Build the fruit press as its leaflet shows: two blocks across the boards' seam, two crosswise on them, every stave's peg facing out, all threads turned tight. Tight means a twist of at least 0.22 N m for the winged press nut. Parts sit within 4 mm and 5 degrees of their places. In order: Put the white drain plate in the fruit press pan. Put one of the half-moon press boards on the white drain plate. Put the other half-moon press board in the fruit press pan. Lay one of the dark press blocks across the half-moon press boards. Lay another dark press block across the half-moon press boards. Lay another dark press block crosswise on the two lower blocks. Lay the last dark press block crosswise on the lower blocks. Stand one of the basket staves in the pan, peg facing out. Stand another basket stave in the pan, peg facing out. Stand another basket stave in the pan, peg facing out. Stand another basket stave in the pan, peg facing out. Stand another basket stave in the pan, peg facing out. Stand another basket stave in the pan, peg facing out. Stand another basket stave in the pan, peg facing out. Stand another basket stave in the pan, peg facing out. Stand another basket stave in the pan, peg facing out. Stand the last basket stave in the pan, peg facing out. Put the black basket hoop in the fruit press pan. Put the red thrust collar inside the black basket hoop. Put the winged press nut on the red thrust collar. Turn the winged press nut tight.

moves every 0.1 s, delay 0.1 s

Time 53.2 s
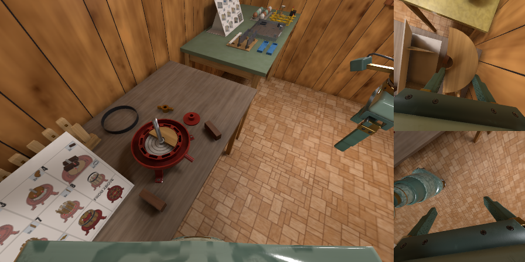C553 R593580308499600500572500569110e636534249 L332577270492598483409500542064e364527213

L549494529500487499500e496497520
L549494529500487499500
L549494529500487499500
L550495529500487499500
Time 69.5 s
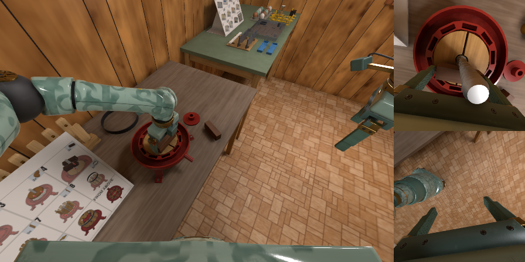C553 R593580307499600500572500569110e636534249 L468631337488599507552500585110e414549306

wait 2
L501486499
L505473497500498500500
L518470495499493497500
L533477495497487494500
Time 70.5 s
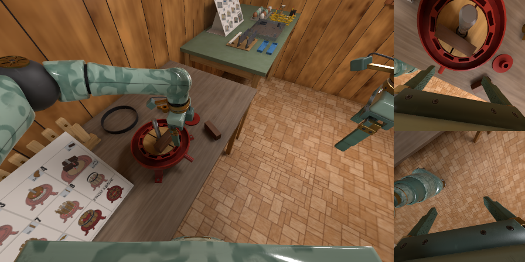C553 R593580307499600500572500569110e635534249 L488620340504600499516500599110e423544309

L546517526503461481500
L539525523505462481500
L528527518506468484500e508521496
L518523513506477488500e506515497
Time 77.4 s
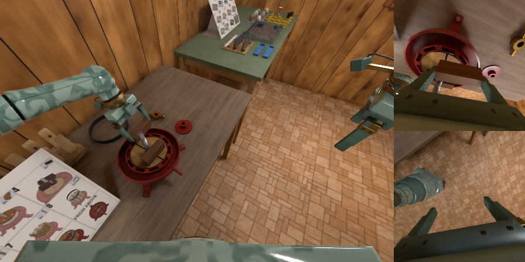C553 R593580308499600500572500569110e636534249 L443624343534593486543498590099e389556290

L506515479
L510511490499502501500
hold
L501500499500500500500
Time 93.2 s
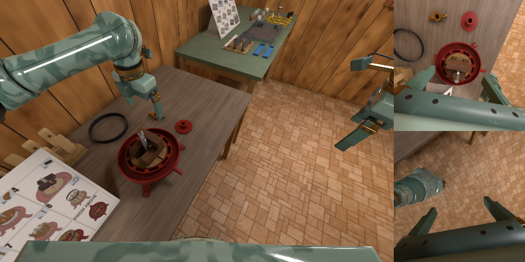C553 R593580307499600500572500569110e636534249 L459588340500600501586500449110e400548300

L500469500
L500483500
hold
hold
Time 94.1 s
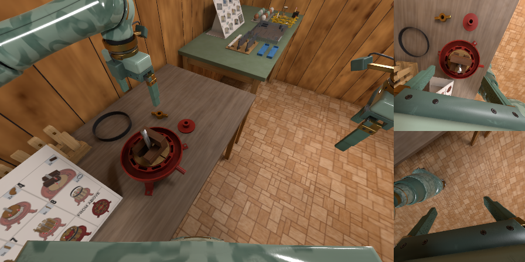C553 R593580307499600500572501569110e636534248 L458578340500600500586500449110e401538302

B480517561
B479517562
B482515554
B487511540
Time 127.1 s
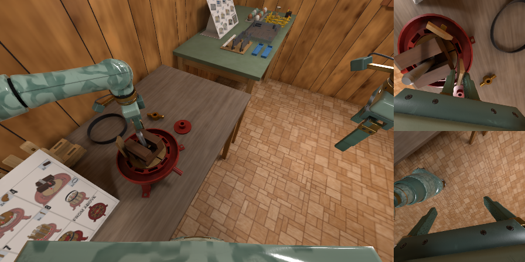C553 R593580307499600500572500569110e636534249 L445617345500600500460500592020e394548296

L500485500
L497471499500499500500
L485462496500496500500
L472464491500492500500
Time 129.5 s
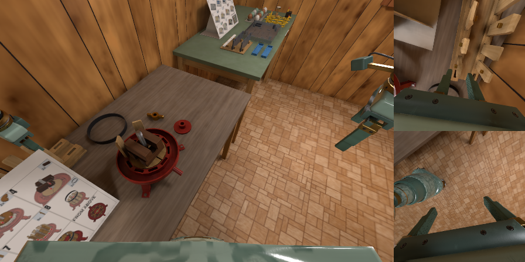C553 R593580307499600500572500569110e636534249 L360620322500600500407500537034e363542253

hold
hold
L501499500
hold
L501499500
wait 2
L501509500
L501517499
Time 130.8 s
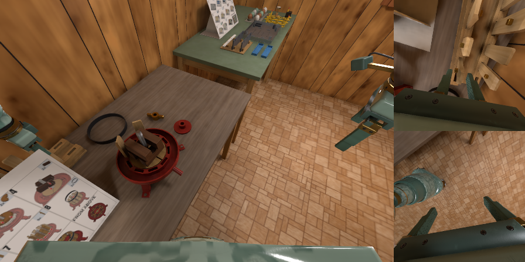C553 R593580307499600500572500569110e636534249 L361628322500600500407500537034e364544255

hold
L500500499500500500466
hold
hold
hold
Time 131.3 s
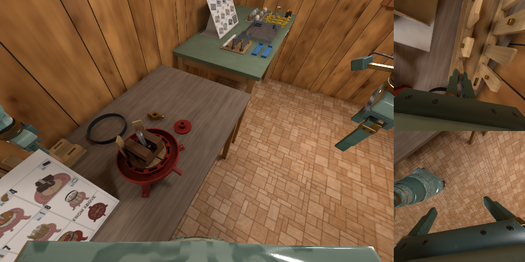C553 R593580307499600500572500569110e636534249 L360629322500600500407500537009e364545256

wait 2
L500485500
L502471500500501500500
L509465502500511500500
L518468503499523500500
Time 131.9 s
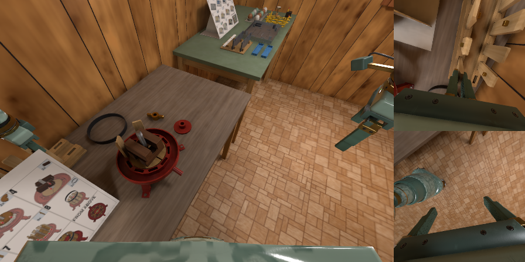C553 R593580307499600500572500569110e636534249 L361623322500600500407500538009e364543254

L526475506499534500500e500492503
L532481508499542500500
L534484508499545500500
L535486507499546500500
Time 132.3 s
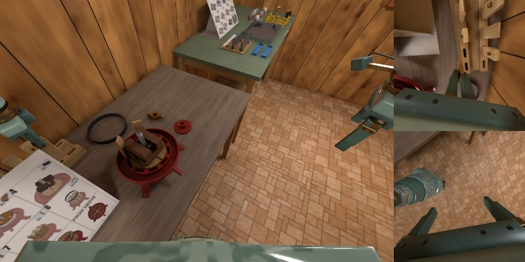C553 R593580307499600500572500569110e636534249 L370612324500600500433500574009e364540254

L535486508500545499500
L536487508500545499500
L535487508499545500500
L536488507499546500500
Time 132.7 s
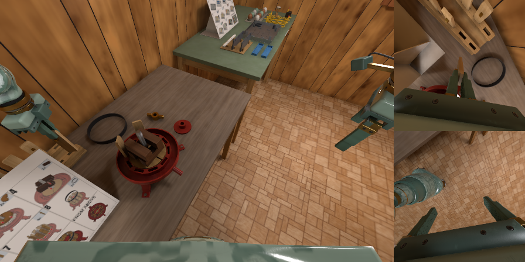C553 R593580307499600500572500569110e636534249 L385606327500600500492500600009e365540259

L536489508500546500500
L536490508500545500500
L536490507500545500500e510498521
L537490507499545500500
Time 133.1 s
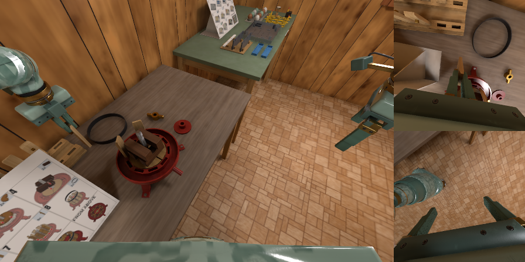C553 R593580307499600500572500569110e636534249 L400602330500600500555500583009e368540266

L536489508500545500500
L536490508500545499500
L536491508500545499500
L536492507499546500500
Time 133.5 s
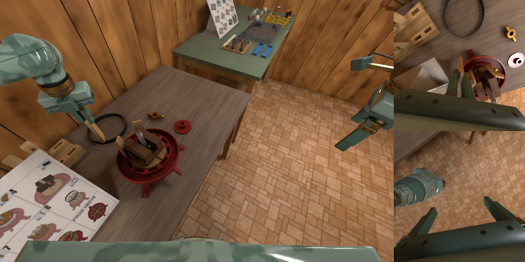C553 R593580307499600500572500569110e636534249 L415598333500600500595500533009e373540275

L537494508500546500500
L536497508500543500500
L528505505500534500500
L519511503500523500500
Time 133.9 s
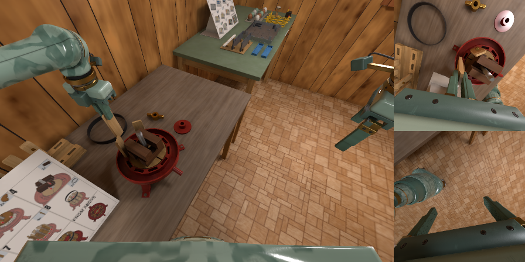C553 R593580307499600500572500569110e636534249 L430596337500600500595500469009e380542284

L509510501500512500500
hold
hold
hold
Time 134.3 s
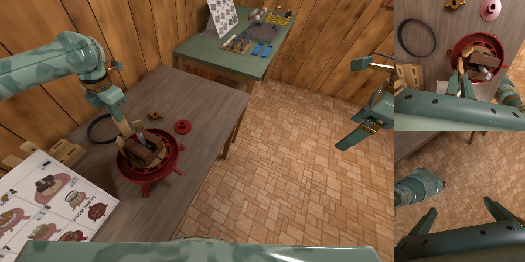C553 R593580307499600500572500569110e636534249 L435599337499600500586500448009e384545287

hold
hold
L499499500
hold
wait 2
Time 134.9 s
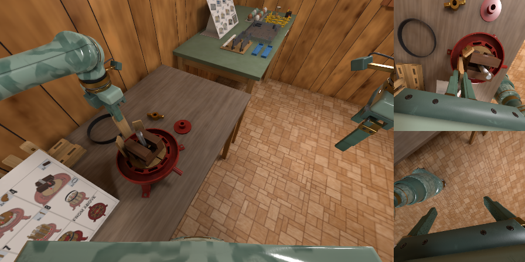C553 R593580307499600500572500569110e636534249 L435599338499600500586500449009e383545287

L500507498501500500500
L500514497
L500517497501499499500
L500514498
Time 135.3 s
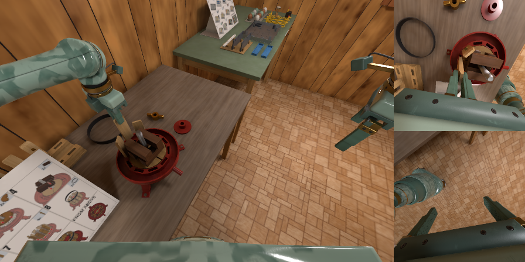C553 R593580307499600500572500569110e636534249 L435603337499600500586501449009e383547287

L500515499e499504498
L500518499
L500518499
L500517499
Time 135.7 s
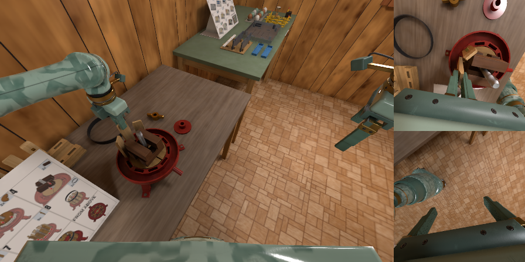C553 R593580307499600500572500569110e636534249 L435610337500600501586500450009e383549286

L500510500
hold
hold
hold
hold
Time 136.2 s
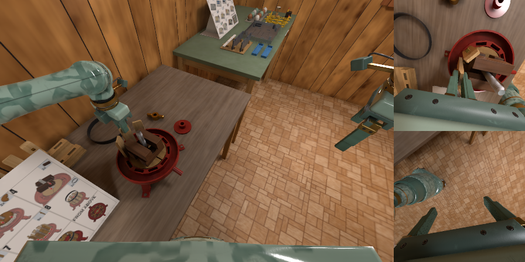C553 R593580307499600500572500569110e636534249 L435613337500600501586500450009e383552286

L500507499
L500513499
L500511499
L500504499500500500511
hold
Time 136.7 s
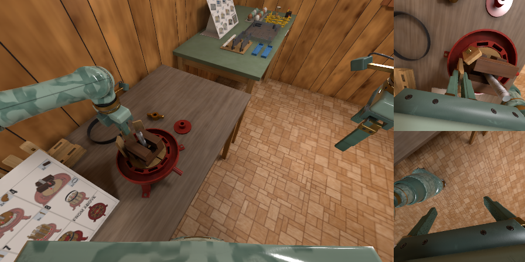C553 R593580307499600500572500569110e636534249 L435617337500600501586500450009e384553286

hold
hold
hold
hold
L499484500500499500500
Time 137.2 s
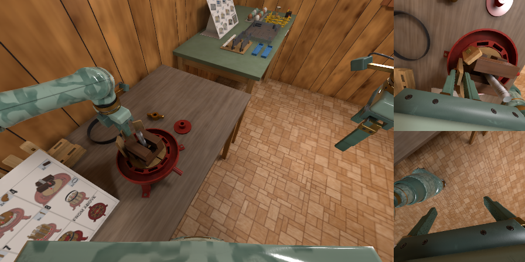C553 R593580307499600500572500569110e636534249 L435617337500600501586500450020e384554286

L496471499500496500500
L484470494500483500500
L470479488500468500500
L460486484500459500500
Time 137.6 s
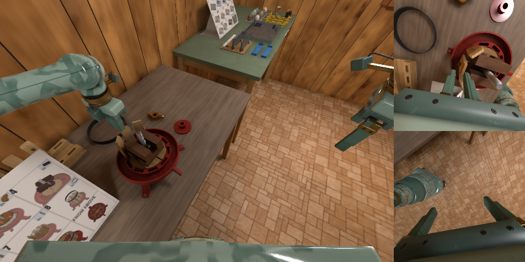C553 R593580307499600500572500569110e635534249 L430608335500600501593501464020e381549284

L458490483500456500514
L458492484500455500500
L458493484499455499500
L458494484499456499500
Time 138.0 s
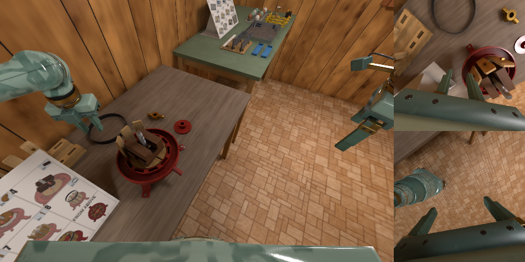C553 R593580307499600500572500569110e636534249 L413604329499600501596500527034e371544272

L457494484500456500500
L458494484500456500500
L458494483500455500500
L458494483500455500500
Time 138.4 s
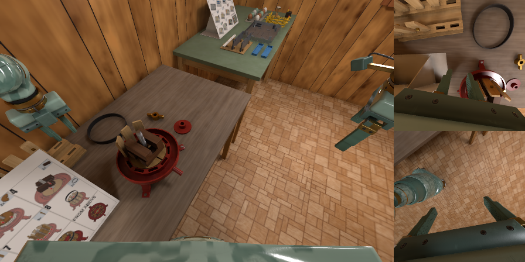C553 R593580307499600500572500569110e636534249 L396601322500600500561500579034e365541259

L458495484500456500500
L458495484500456500500
L459497484500456500500
L461502484500456500500
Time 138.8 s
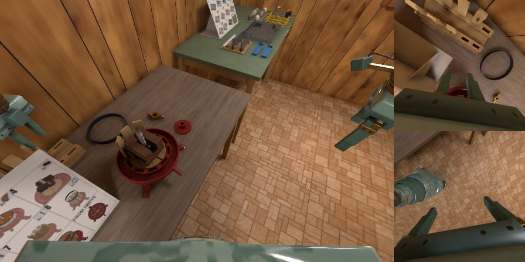C553 R593580307499600500572500569110e636534249 L378599316500600500501500600034e362539247

L464508486500456500500
L467516488500456500500
L470524489500456500500
L474531489500456500500
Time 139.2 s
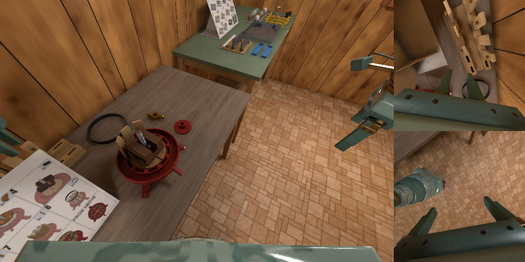C553 R593580307499600500572500569110e636534249 L364604310500600500441500581034e361538240

L477535490501458501500
L483533493501469501500
L490528496501482500500
L496516499500492500500
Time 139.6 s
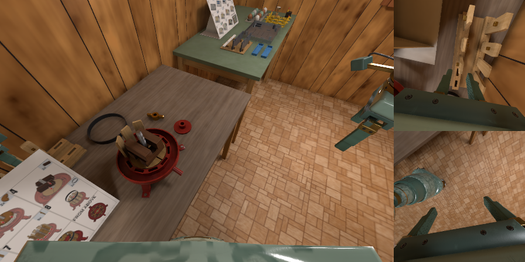C553 R593580307499600500572500569110e636534249 L355618307500600500409500541034e361539239

hold
hold
hold
hold
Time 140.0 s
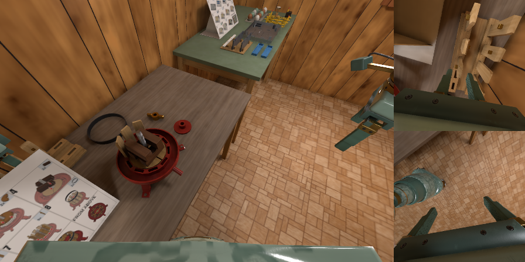C553 R593580307499600500572500569110e636534249 L354620307500600500407500537034e361539240

L500500500
L501500500
hold
L501500500
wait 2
L500508500
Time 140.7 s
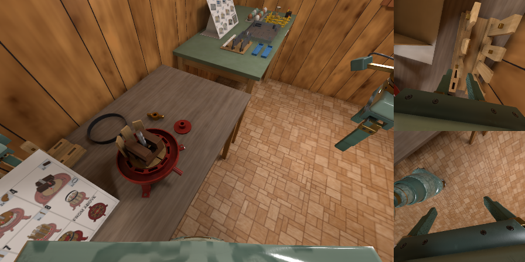C553 R593580307499600500572500569110e636534249 L355621307500600500407500537034e361539240

L499516501
L499520501
L500517500501499500500
L500510499
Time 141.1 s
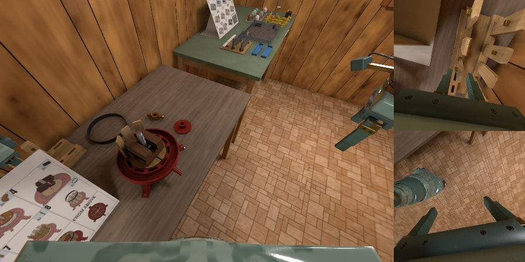C553 R593580307499600500572500569110e636534249 L355627307500600500407500537034e361541242

L500503499
hold
L500499500500500500466
L500499500
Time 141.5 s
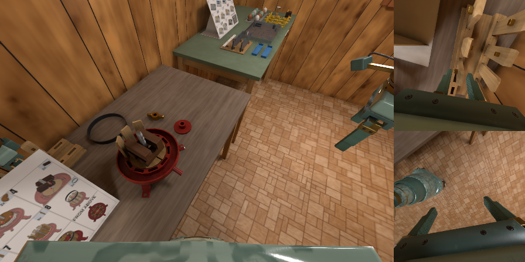C553 R593580307499600500572500569110e636534249 L355629307500600501407500536034e361541243

hold
hold
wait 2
L500486500
L502472501500501500500
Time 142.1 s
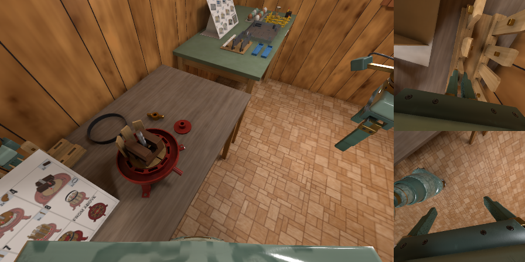C553 R593580307499600500572500569110e636534249 L355629307500600501407500536009e361541243

L509465506500508500500
L519467514500516500500
L531473523499525500500
L539479530499532500500
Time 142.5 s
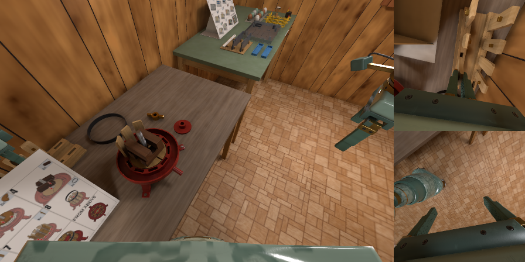C553 R593580307499600500572500569110e636534250 L358616310500600501411499547009e361539241

L545482530499537500500
L548482526500538499500
L552483517500539499500
L554485509500539500500
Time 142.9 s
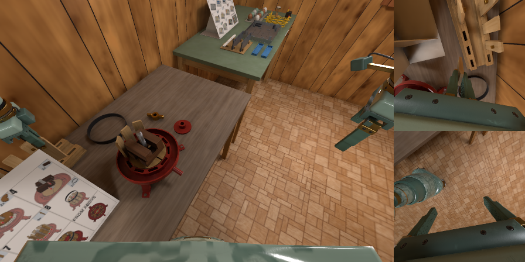C553 R593580307499600500572500569110e636534249 L376608321500600500445500583009e363541251

L555486501500538500500
L555488494500537499500e505498515
L555489489499537499500
L555489487499536500500
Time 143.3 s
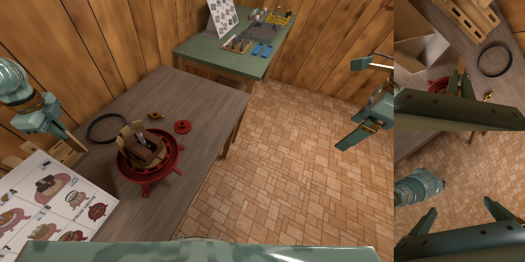C553 R593580307499600500572500569110e636534249 L398602323500600500497500600009e365542258

L556490487499536500500
L556489488500536499500
L554489488500535499500
L550491488499532499500
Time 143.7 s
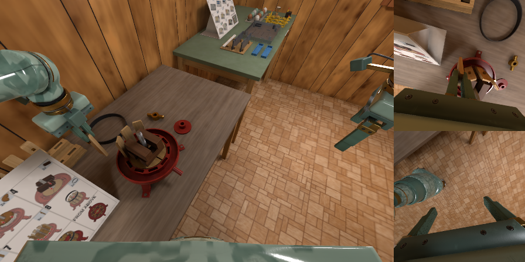C553 R593580307499600500572500569110e636534249 L421598317500600500548500588009e369543268

L535500492499523500500
L519509496500512500500
L507509498500504499500
hold
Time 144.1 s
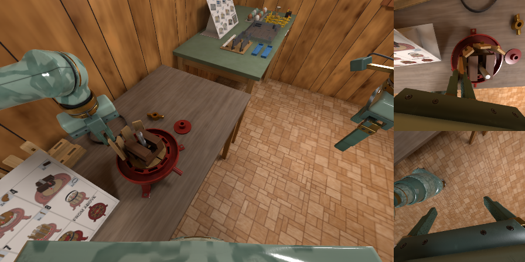C553 R593580307499600500572500569110e635534249 L436598314500600499575501566009e374545277

hold
hold
L500507500500499501500
L500514499
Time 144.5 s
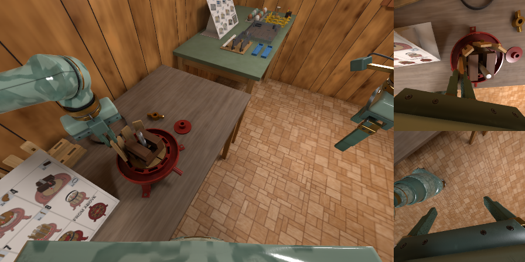C553 R593580307499600500572500569110e636534249 L437599314501600499575500566009e375546277

L501516499501499501500
L501515499501499501500
L501516499
L500518500
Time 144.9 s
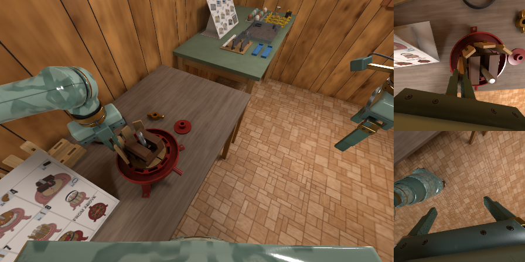C553 R593580307499600500572500569110e636534249 L437605314499600500574501567009e375548277

L500518500
L500516500
L500510499
hold
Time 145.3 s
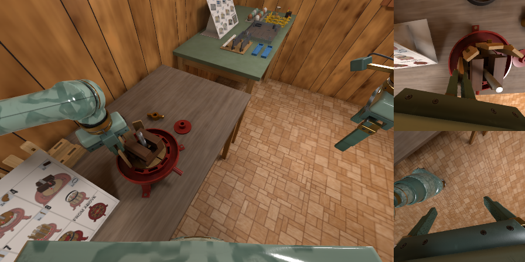C553 R593580307499600500572500569110e636534249 L437612314499600500574501567009e376552277

hold
hold
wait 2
L499499499
hold
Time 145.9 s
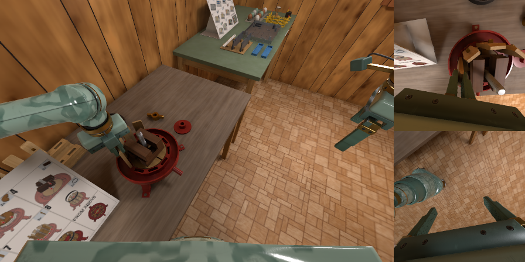C553 R593580307499600500572500569110e636534249 L437613314499600500574501567009e376553277

hold
hold
L499507500
L499513499
